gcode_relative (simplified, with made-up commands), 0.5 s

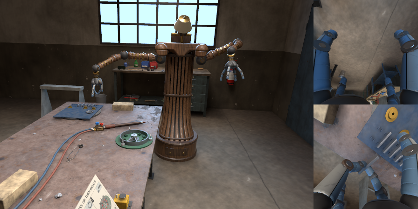R 330 -951 910, 0 0 -100, -19 -98 0, 1, tips 0 -10 178, 116 0 177, 0 11 178, -115 0 177. L 550 480 1162, 32 4 -95, -75 61 -23, 195, tips 0 110 179, 110 0 179, 0 -110 179, -110 0 179. Base. Camera 2724 -226 1571, -95 -2 -31, -3 100 3

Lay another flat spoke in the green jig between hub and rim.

T1 G91 G1 X-0.1 Y0.9 Z1.0 A-0.1 B0.0 C0.0 S0.0
T2 G91 G1 X-0.1 Y1.1 Z-0.4 A-0.1 B0.0 C0.0 S195.4
M100 (base) 15.9 66.5 -1.7
